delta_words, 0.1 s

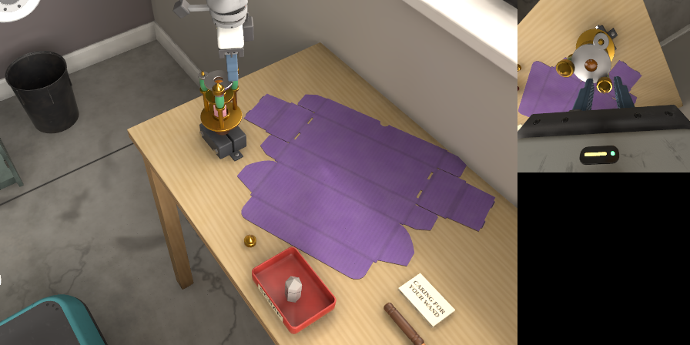R -60 724 850, 0 100 1, -8 -1 100, 31. Camera 926, -1 78 62, 100 1 0

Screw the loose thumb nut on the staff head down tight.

R left 1 near 1 ccw 6 close 15
